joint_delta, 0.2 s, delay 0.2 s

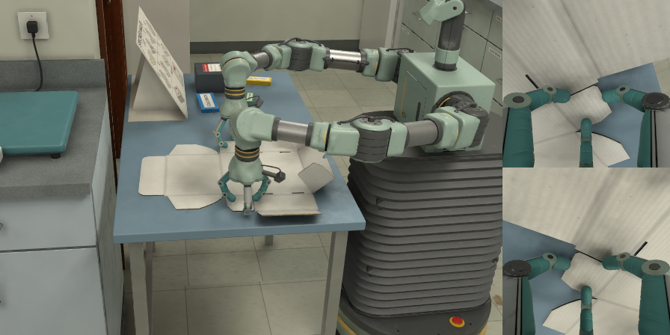R joints 96 10 -89 55 -118 111 102, 626 -55 6, 0 10 -99, 5 99 10, 52, tips 0 -33 135, 30 17 135, -30 17 135. L joints 99 30 -97 51 -113 111 72, 642 280 5, -1 -10 -99, 5 99 -10, 51, tips 0 33 135, 29 -17 135, -30 -17 135. Torso joints 150. Base. Camera 852 1620 867, -14 -86 -49, -99 15 3

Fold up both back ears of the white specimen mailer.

R510482498478504508493501t500500500i500500500m499500500 L508489499498501509504501t500501501i500500500m500500500 B500500500
